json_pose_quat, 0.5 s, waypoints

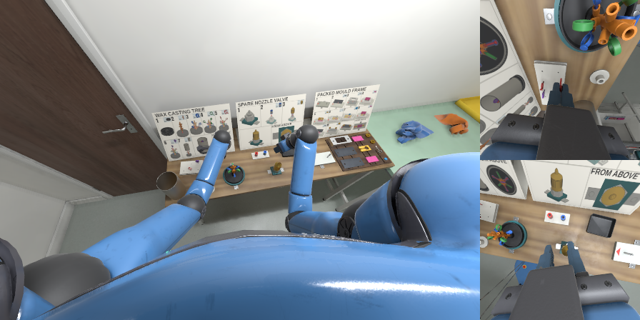R 510 -283 218, 39 15 -91, 35 -94 0, 30. L 556 56 103, 6 29 -95, -98 20 0, 5. Base. Camera 96 -12 875, 50 -9 -86, -17 -99 0
{"right": {"position": [0.510, -0.283, 0.218], "rotation": [0.039, -0.962, -0.172, -0.210], "gripper": 0.030}, "left": {"position": [0.556, 0.056, 0.103], "rotation": [0.116, -0.626, 0.765, 0.097], "gripper": 0.005}, "base": [0.000, 0.000, 0.000]}

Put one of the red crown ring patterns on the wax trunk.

{"left": {"position": [0.526, -0.004, 0.135], "rotation": [-0.088, -0.506, 0.857, -0.050], "gripper": 0.000}}
